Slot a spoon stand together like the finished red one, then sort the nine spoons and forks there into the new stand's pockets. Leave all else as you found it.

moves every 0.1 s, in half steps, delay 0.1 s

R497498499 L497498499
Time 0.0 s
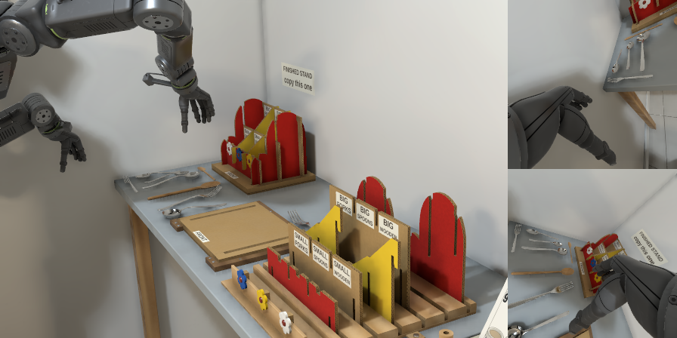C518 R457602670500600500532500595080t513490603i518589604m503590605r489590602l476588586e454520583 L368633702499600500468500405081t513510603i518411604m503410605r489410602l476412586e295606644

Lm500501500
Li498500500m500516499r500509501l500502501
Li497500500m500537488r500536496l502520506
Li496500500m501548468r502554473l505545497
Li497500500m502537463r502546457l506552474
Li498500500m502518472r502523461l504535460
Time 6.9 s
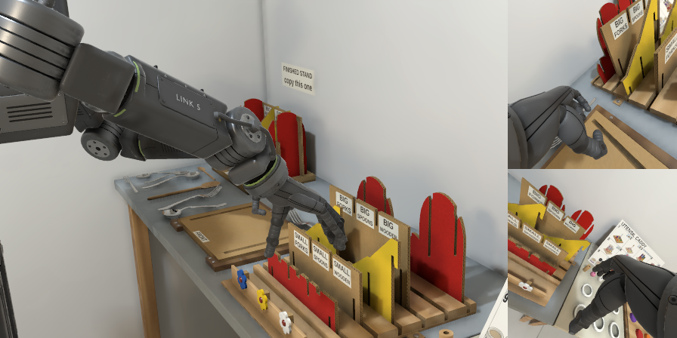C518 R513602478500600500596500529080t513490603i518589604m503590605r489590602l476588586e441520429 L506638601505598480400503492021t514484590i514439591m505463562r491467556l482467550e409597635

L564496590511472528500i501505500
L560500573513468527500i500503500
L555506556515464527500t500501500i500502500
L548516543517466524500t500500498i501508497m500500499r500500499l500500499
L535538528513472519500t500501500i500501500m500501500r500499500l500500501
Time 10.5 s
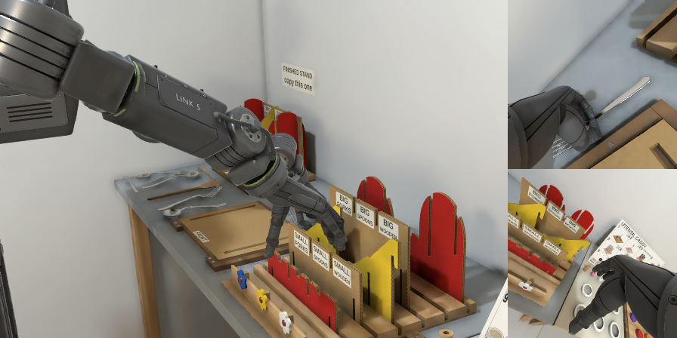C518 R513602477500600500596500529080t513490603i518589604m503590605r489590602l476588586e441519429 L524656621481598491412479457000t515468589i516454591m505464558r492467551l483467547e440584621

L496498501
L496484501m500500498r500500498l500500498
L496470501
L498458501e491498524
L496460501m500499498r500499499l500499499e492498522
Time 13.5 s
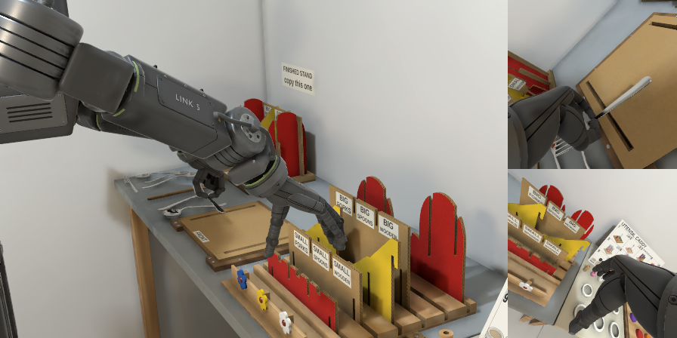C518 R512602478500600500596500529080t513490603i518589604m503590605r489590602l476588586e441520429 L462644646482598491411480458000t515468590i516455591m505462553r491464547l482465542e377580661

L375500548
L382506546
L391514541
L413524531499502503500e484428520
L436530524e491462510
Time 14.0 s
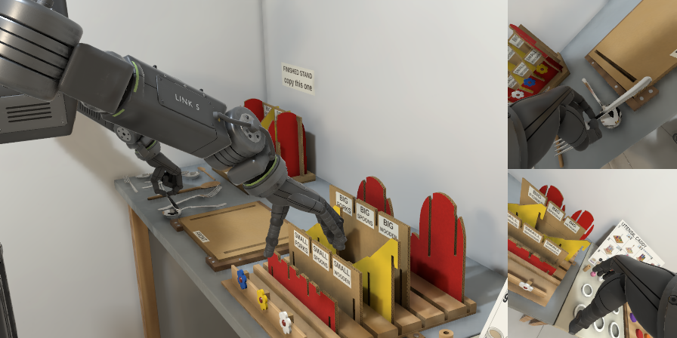C518 R512602478500600500596500529080t513490603i518589604m503590605r489590602l476588586e441520429 L435645657482598491411480459000t515468590i516455591m505462553r491464547l482465542e361557670

L463524515e494490500
Le497500499
hold
L497500499
hold
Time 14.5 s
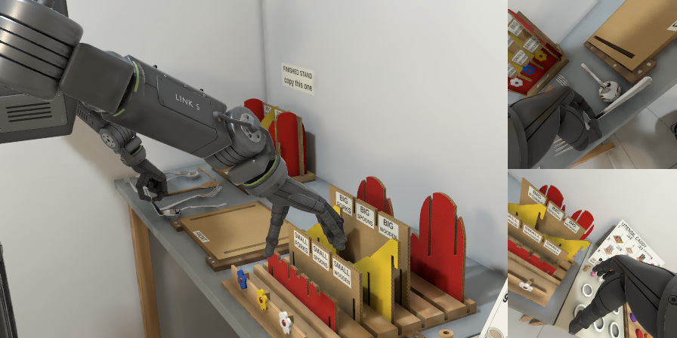C518 R512602478500600500596500529080t513490603i518589604m503590605r489590602l476588586e441520429 L427649660481598491411479460000t515468590i516455591m505462553r491464547l482465542e359552671

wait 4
L499500498
hold
hold
hold
L500514500500496500500
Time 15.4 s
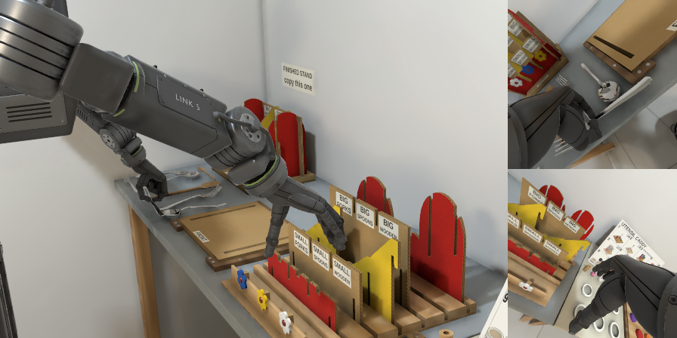C518 R512602478500600500596500529080t513490603i518589604m503590605r489590602l476588586e441520429 L427649660481598491411479460000t515468590i516455591m505462553r491464547l482465542e359552671

L500530500500494500500
L498538501500494500500
L498534501t501494497i501504498
L498520501t500498499i500501499
Lt500501500i500499500
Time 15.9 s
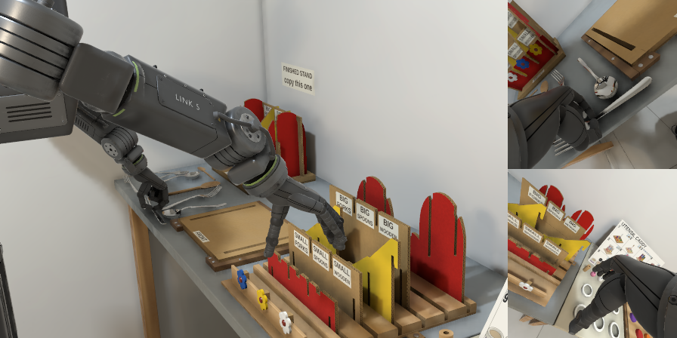C518 R512602478500600500596500529080t513490603i518589604m503590605r489590602l476588586e441520429 L427656660481598490412479457000t515468590i516455591m505462553r491464547l482465542e358559668

L500502500t500502500
Lt500503500i500498500
Lt500503500i499497500
Lt500505500i499494500m500500501r500501501l500500501
Lt500503500m500501505r500501504l501502502
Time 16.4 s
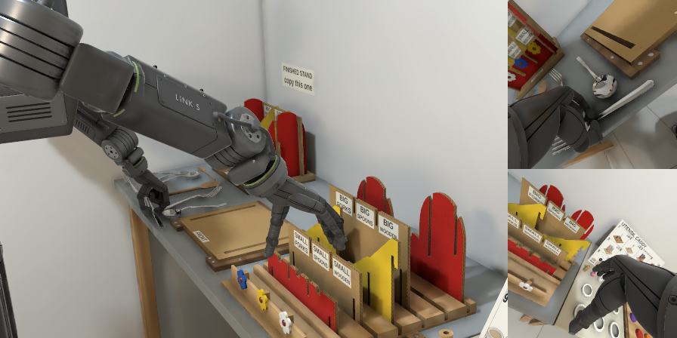C518 R512602478500600500596500529080t513490603i518589604m503590605r489590602l476588586e441520429 L427656660481598490412479457001t515471590i515452591m505462553r491464547l482465542e358560667

Lm500500505r500501503l500501503
Li500498500m500500505r500501506l501502504
Lm500500505l500501505
hold
Lm500500503r500500502
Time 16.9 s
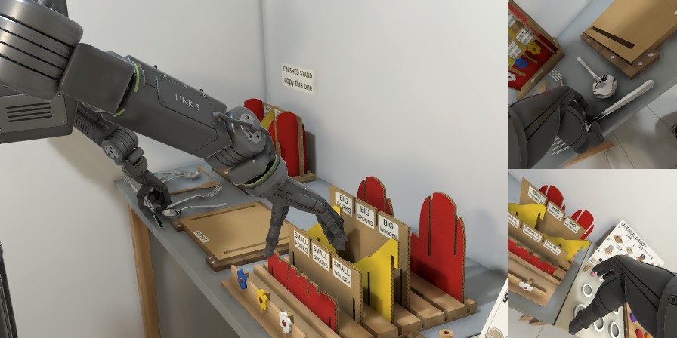C518 R512602478500600500596500529080t513490603i518589604m503590605r489590602l476588586e441520429 L427656660481598491412479457006t515474590i515447591m505463559r491466553l482467547e358560667

hold
Lr500500501l501500501
hold
L497494499
L498474501
L498450501
L497440499
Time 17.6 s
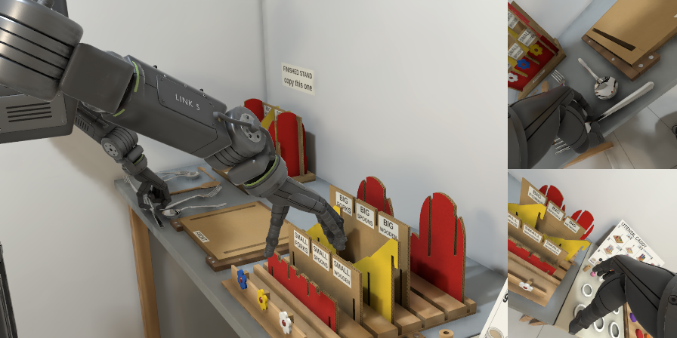C518 R512602478500600500596500529080t513490603i518589604m503590605r489590602l476588586e441520429 L427655660481598491412479457006t515474590i515447591m505463562r491466555l482468550e358559668

L497444499
L499464498
hold
hold
hold
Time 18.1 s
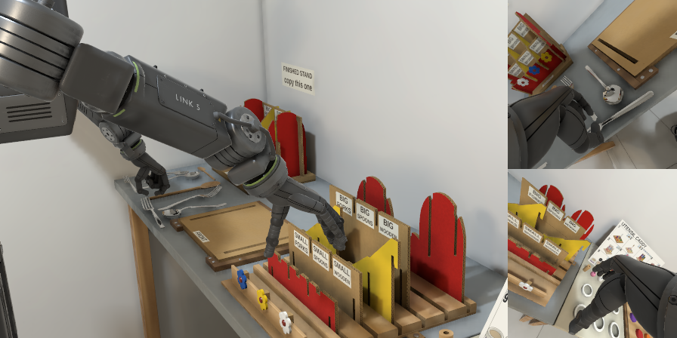C518 R512602478500600500596500529080t513490603i518589604m503590605r489590602l476588586e441520429 L427645660481598491412479457006t515474590i515447591m505463562r491466555l482468550e360548673

L497500499
Lt500503503i499496505
Lt500512511i497485512
Lt500525514i497472513
Lt499531510i499472508
Lt499525503i500479501
Lt498515499i501490498
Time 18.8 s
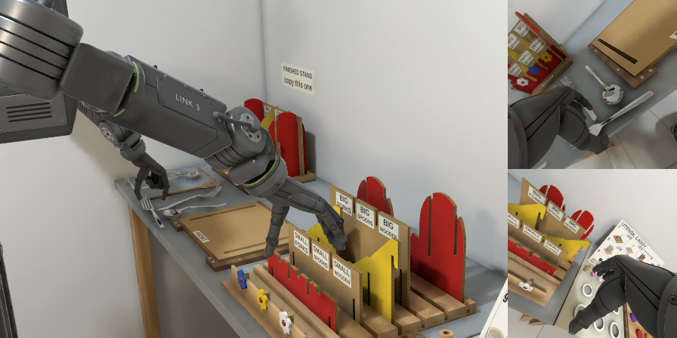C518 R512602478500600500596500529080t513490603i518589604m503590605r489590602l476588586e441520429 L427645660481598491412479457033t515490603i512426605m505463562r491466555l482468550e360548673

hold
hold
hold
Li500497499
L502498499t500498501i500503501
L515490495492502496500t500492501i500509500
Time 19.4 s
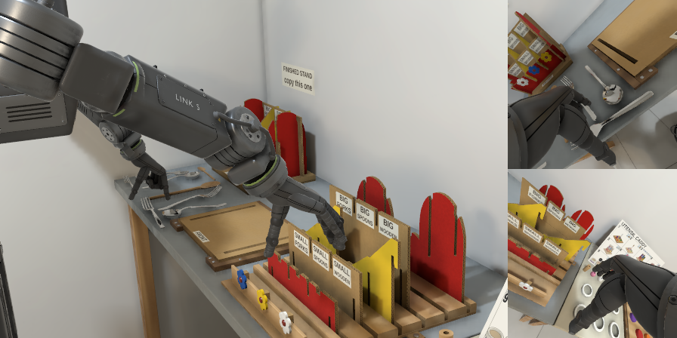C518 R512602478500600500596500529080t513490603i518589604m503590605r489590602l476588586e441520429 L427645660481598491412479457060t513511603i513414605m505463562r491466555l482468550e360548673

L534484489482504491500t500489501i500512500
L554476484473506488500t500488501i500510500
L568470481467506484500i500510500
L574466481465508482500i500513500
L576464483462508481500t500496498
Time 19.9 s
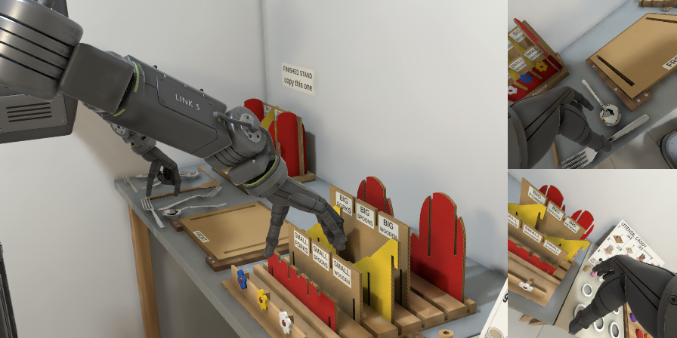C518 R512602478500600500596500529080t513490603i518589604m503590605r489590602l476588586e441520429 L437641656488596475409479464038t513497606i513429606m505463562r491466555l482468550e364547674

L578464487463508483500t500493499i500511500
L580466488463506483500t500491500i500505500
L580466488464506480500t500489500i500504500
L580468488464508480500t500489500
L579466490462508481500t500499499i500504499
